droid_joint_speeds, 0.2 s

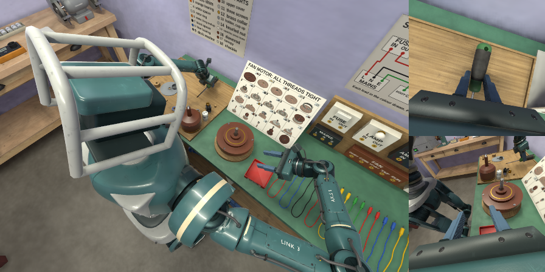R joints 89 75 -109 103 -30 66 -98, 372 -230 212, -17 85 -50, 98 19 -1, 55. L joints 81 34 -112 56 -97 42 36, 663 315 61, 43 3 -90, 8 -100 0, 30. Torso joints 449. Base. Camera -10 -288 928, 36 37 -85, 67 -74 -3

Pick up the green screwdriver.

[0.00, 0.00, 0.00, 0.00, 0.00, 0.00, 0.00, 0.50, 0.04, 0.02, 0.00, 0.05, -0.01, 0.03, 0.02, 0.91, 0.000, 0.000, 0.000, 0.00]
